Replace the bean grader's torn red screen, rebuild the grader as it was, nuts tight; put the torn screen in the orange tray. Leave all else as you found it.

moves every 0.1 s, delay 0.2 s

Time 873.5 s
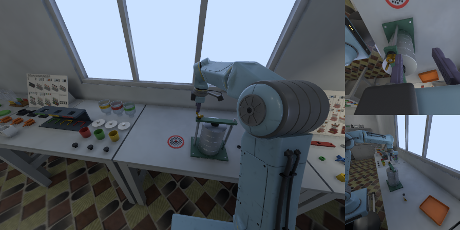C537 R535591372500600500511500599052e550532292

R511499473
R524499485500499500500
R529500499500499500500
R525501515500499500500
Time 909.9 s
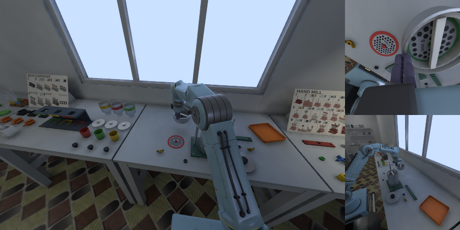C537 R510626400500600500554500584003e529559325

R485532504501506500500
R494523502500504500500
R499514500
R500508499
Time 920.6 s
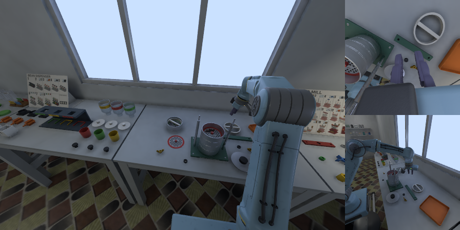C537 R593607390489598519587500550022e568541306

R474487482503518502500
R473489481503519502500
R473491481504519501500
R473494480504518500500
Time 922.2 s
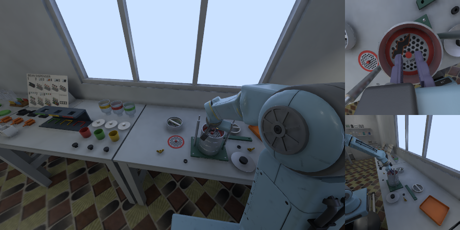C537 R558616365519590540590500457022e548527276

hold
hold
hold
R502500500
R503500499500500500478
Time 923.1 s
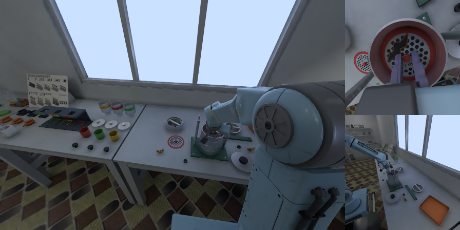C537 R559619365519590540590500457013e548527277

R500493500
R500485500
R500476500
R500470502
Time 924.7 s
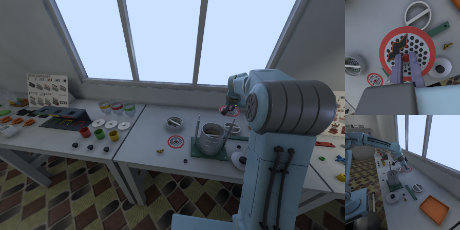C537 R593599392520590539589500454012e558535298

R553507507501501500500
R553508506501501500500
R552508504500502500500
R550509503
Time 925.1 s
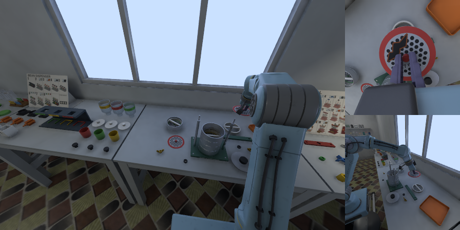C537 R615602395521590538588500452012e568541306

R551511502
R551512501501501500500
R552513500501502500500
R550515500
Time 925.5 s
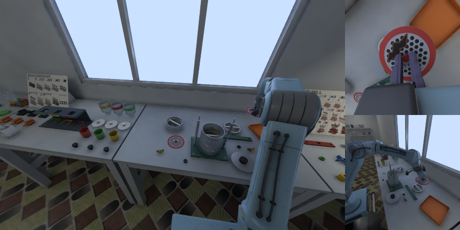C537 R638606396521590538587500451012e582549312

R549519499500501499500
R546523498
R537528499500501500500
R528534499500502500500
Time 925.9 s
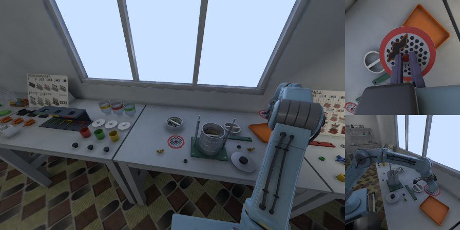C537 R660614396522590537586500449012e596560317

R515537499
R504537499
R500534500
R499531500
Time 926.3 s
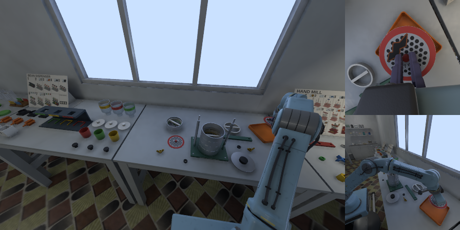C537 R670630395523590537585500448012e602567319

R500524499
R500516500
R500509500
hold
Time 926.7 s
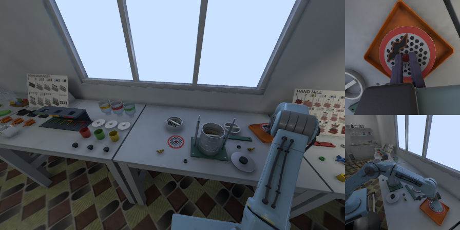C537 R670640395523590537585500448012e604570321

hold
hold
R499510501
R500519501
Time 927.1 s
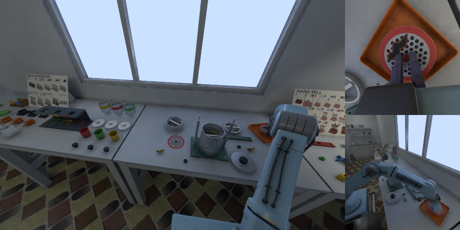C537 R670642395523590537585500448012e604570321

R500521501
R500516500
R500510500
hold
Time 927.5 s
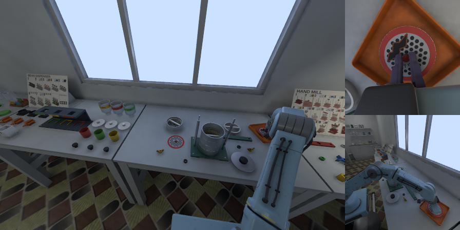C537 R669650396523590537585500448012e605573322

hold
R500500500
hold
hold
hold
R500500500500500500510
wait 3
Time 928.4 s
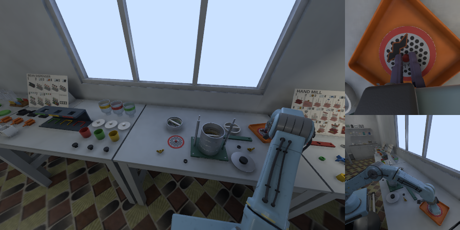C537 R669650396523590537585500448015e605574322

R500498500
R499493501
R498487501
R498481500
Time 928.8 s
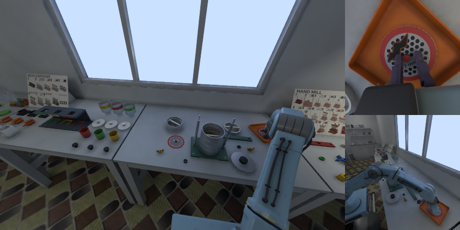C537 R669650396523590537585500448022e605573322

R496477502
R486474508498498501500
R474475515497497501500
R463480521496497501500
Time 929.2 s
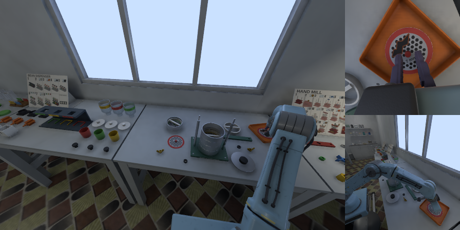C537 R666639398522590536586500448022e602569322

R456486524496497502500
R452491525496497502500
R451493522497497501500
R448495521497497501500
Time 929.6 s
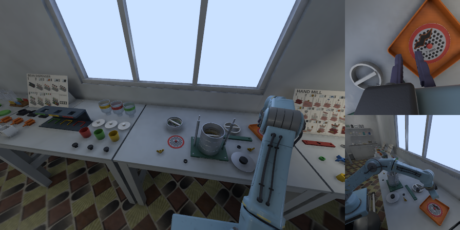C537 R651633406519593533588499452022e592568327

R448496518496497502500
R449498516496497502500
R447499514496497501500
R446499511497497501500
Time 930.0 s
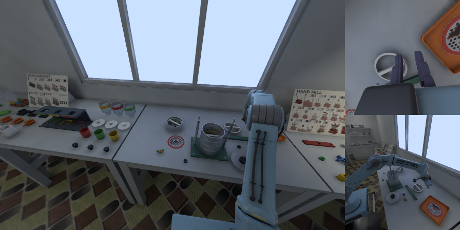C537 R629631415516595529590498456022e580567331

R444501509497497502500
R445501505496497502500
R445502502496497501500
R445502499496497501500
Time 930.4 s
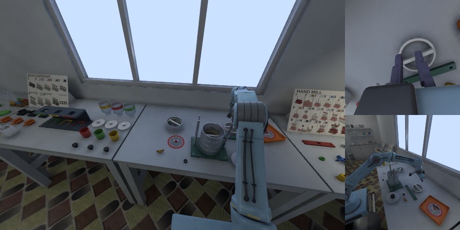C537 R605631419513596525592498460022e567566333

R445503496496497502500
R445504493496497502500
R445504489497497501500
R446504486497497501500
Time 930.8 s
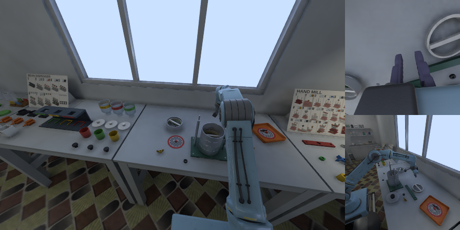C537 R581632419510598519593498464022e555563331

R448505483496497502500
R450505480496497502500
R451506477496497501500
R451506475496497501500
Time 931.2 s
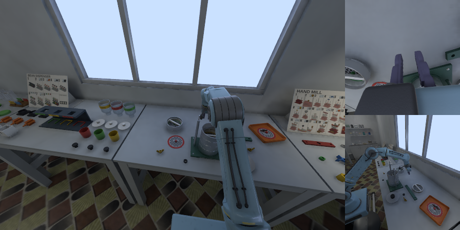C537 R555634411507599514595498469022e544558327

R452507473496497502500
R453508471497497502500e477490484
R455509469496497501500
R456509467496497501500
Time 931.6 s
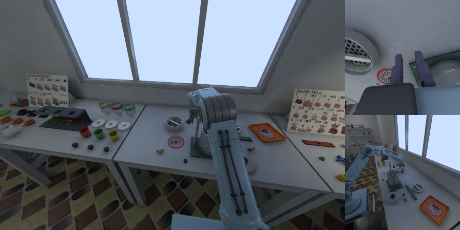C537 R537637401504599510596499473022e534553320

R458510465496497501500
R459512464496497502500
R465514468496497502500
R476514477497497501500
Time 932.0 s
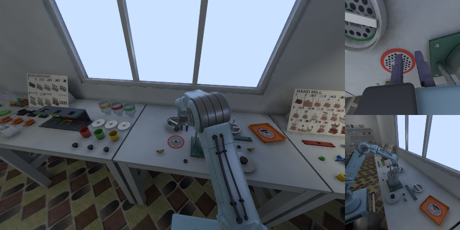C537 R517641387502600505597499477022e526550313

R485512486497497501500
R494507494
hold
hold
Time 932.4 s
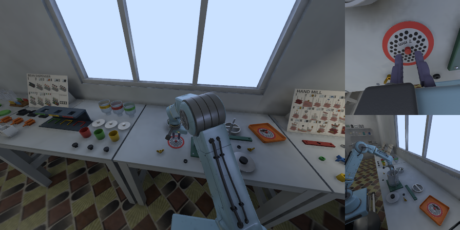C537 R508647378500600500598500481022e523550312

R500500500
R500502500
R501508500
R503512500
R505512499
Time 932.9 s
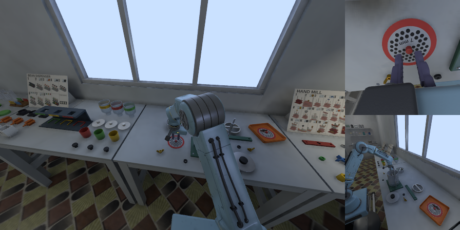C537 R508648378500600500598500481022e523550313

R505508499
hold
hold
R500500500
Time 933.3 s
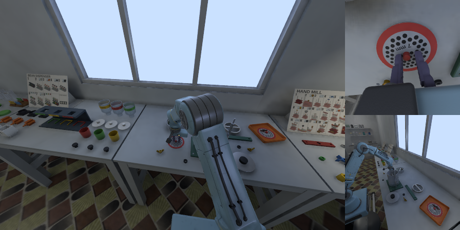C537 R510652377500600500598500481022e524551314

hold
R500500500500500500478
hold
hold
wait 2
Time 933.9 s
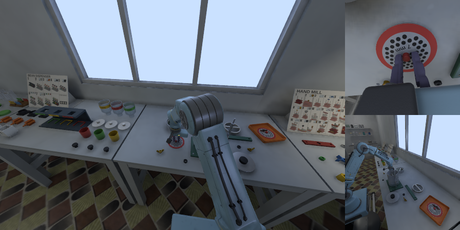C537 R510652377500600500598500481013e524551314

hold
R500498500
R500494500
R501485501500499500500
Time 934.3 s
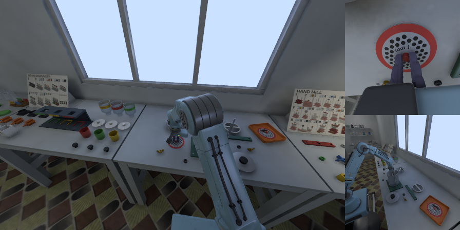C537 R510652377500600500598500481013e524551314

R503474503500494500500
R508465506500491500500
R514458511500490500500
R520457514500489500500
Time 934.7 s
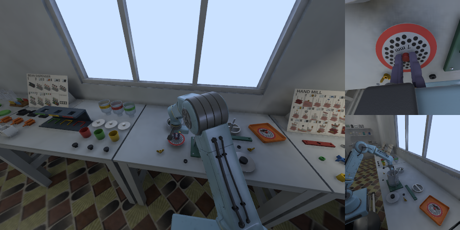C537 R511641379500600500599500489013e527547311

R524457516500489500500
R527459516500490500500
R529460514500490500500
R531462511500490500500
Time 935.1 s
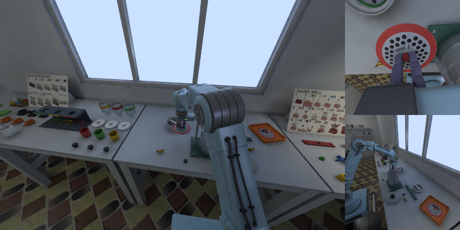C537 R521622385500600500600500504013e535544309

R533462508500489500500
R535463503500489501500
R535465495500490501500
R535468487500490500500
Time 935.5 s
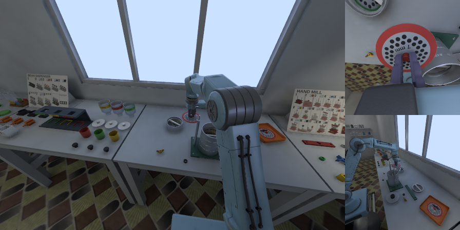C537 R536606388500600500598500520013e543542308

R534472478500489499500
R532481469500490500500
R528493461500490500500
R523507460500490500500
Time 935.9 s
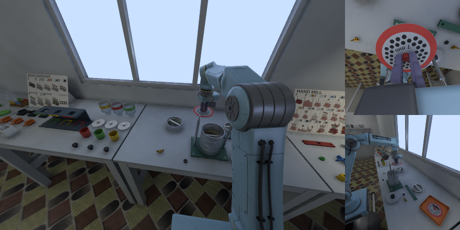C537 R551594379500600500594500535013e550535298

R516522466500490500500
R510532474500489500500
R505533485500489499500
R502526494500492499500
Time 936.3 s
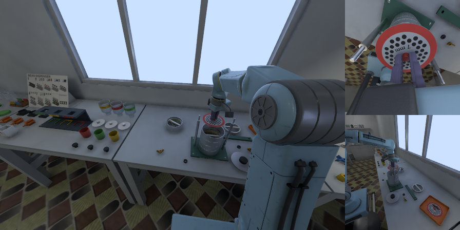C537 R558602364499600500587501550013e553530286

R501515499500496500500
R500506500
hold
hold
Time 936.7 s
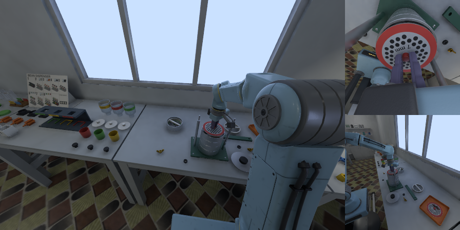C537 R559610362500600500583500556013e554530286

hold
R500500500
R501502500
R501504499
R501505499
R500505500
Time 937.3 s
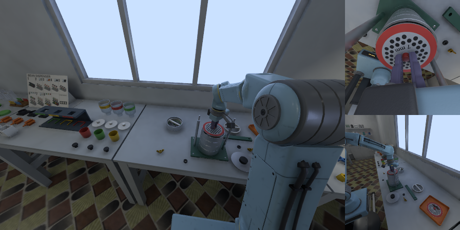C537 R559610362500600500583500556013e554530287

R500505501
R500505500
R500505500
R500506500
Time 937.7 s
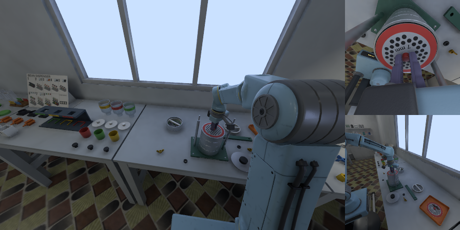C537 R559613362500600500583500556013e554530287

R500506500
R500505500
R500505500
R500505500
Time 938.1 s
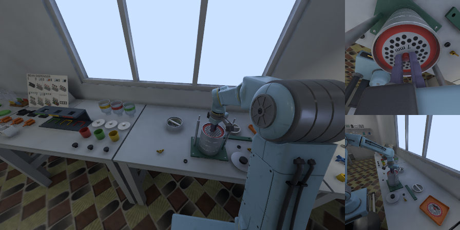C537 R559615362500600500583500556013e554531288

R500505500
R500505500
R500505500
R500505500
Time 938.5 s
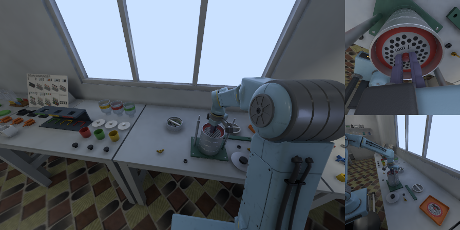C537 R559617362500600500583500556013e554531289

R500505500
R500505500
R500504500
hold
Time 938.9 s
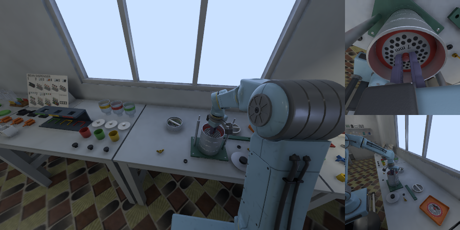C537 R559620362500600500583500556013e554531290

R500500500
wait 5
R500500500500500500510
hold
hold
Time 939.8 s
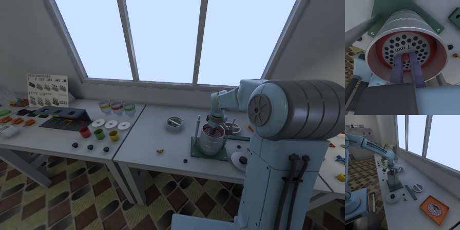C537 R559620362500600500583500556013e554531290

hold
hold
hold
R499493499
R498486498
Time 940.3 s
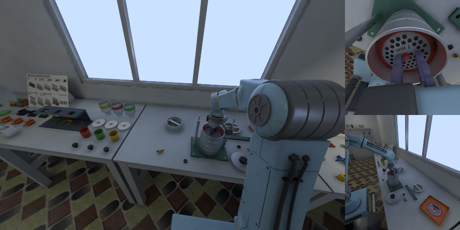C537 R559620362500600500583500556023e554531290

R498478498
R500474501500499500500
R506472506500494500500
R515475511500489500500
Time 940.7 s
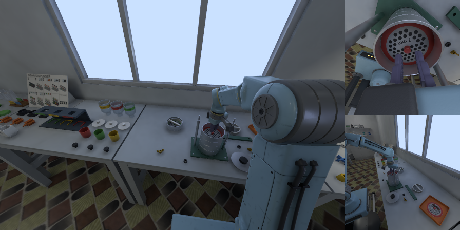C537 R559611362500600500582500557023e554530286

R528487520500487500500
R538501529500487500500
R542513532500487500500
R542519531500486500500
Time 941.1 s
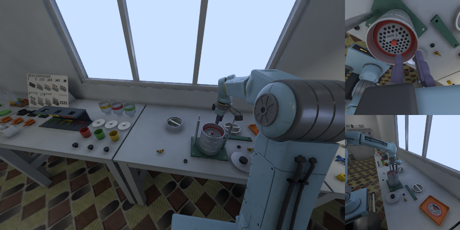C537 R569605370500600500571500571023e557533293

R541524531500486500500
R540528531500487500500
R538528529501487500500
R538530528501487500500
